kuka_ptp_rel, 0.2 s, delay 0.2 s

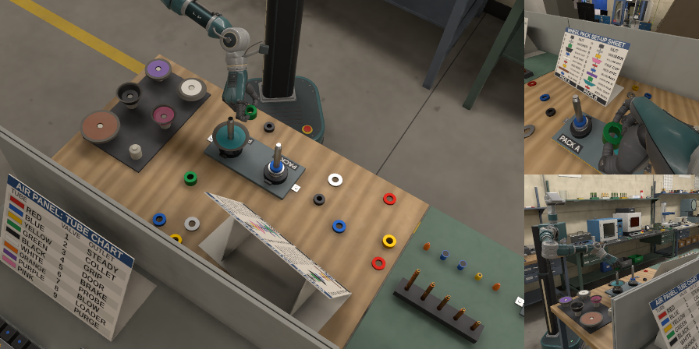R joints 72 62 -85 109 38 -53 104, 612 -203 1032, 27 42 -86, 85 -52 2, 21, tips 17 21 107, 17 71 108, 6 45 63, -10 42 56, -22 41 51. Torso joints 787. Base. Camera 1716 -339 2506, -52 8 -85, 10 99 4

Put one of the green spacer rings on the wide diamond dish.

PTP_REL {A1 -1.39, A2 0.27, A3 0.05, A4 -0.50, A5 -1.78, A6 -0.15, A7 1.66}
GRIP(6.3)
